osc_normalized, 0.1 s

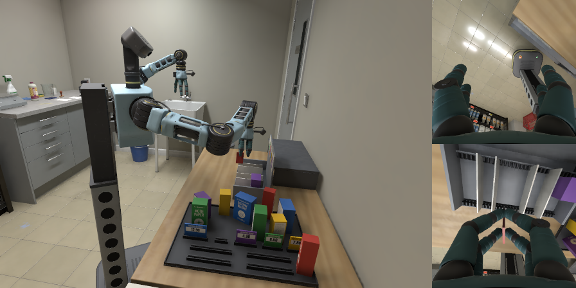R 519 -213 1004, -2 0 -100, -43 -90 1, 0, tips 19 -6 131, 19 7 130, -19 8 131, -19 -9 131. L 381 360 1220, 0 0 -100, 0 -100 0, 112, tips 19 66 131, 19 -66 131, -19 -66 131, -19 66 131. Base. Camera -73 -1109 1431, 41 85 -34, 90 -42 4

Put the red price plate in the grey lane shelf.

[0.046, 0.051, -0.025, -0.008, 0.001, 0.129, 1.00, 0.000, 0.000, 0.000, 0.000, 0.000, 0.000, 0.000, 0.000, 0.000, 0.000, 0.000, 0.000, 0.001, 0.003, -0.001, 0.000, 0.000, 0.000, -1.00, 0.000, 0.000, 0.000, 0.000, 0.000, 0.000, 0.000, 0.000, 0.000, 0.000, 0.000, 0.000, 0.000, 0.000, 0.000]
